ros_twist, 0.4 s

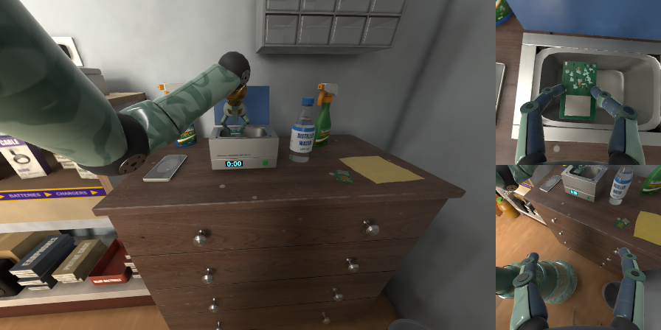R 341 -58 247, 12 76 -64, 98 -19 -4, 83, tips 0 -50 96, 0 49 97. L 439 401 108, 37 39 -84, 72 -70 -1, 27, tips 0 19 96, 0 -19 97. Camera 102 60 244, 67 58 -47, 66 -76 0

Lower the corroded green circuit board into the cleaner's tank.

right_twist: {linear: {x: 0.000, y: 0.000, z: 0.000}, angular: {x: 0.00, y: 0.00, z: 0.00}}
right_gripper: {position: 0.083}
right_thumb: {thumb_x: 0.000, thumb_y: 0.000, thumb_z: 0.000}
right_index: {index_x: 0.000, index_y: 0.000, index_z: 0.000}
left_twist: {linear: {x: 0.003, y: 0.002, z: -0.092}, angular: {x: -0.18, y: 0.17, z: 0.00}}
left_gripper: {position: 0.012}
left_thumb: {thumb_x: 0.000, thumb_y: 0.000, thumb_z: 0.000}
left_index: {index_x: 0.000, index_y: 0.000, index_z: 0.000}
